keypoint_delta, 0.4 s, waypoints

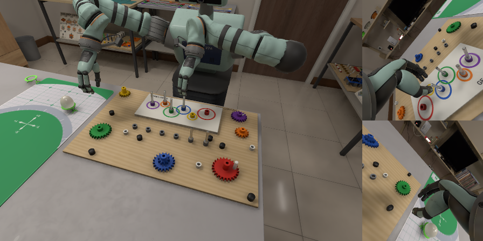R -279 355 544, 0 100 0, -29 0 -96, 27, tips 12 19 104, 20 59 105, 6 59 106. L 24 372 567, 0 100 0, 30 0 96, 22, tips 13 -22 104, 20 -57 105, 5 -56 105. Base. Camera 482, 2 67 74, 100 -3 0

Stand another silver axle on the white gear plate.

R500501500500500499500500499t500500500i500500500m500500500 L509477438502500504500500496t500500500i500500500m500500500 B500500500
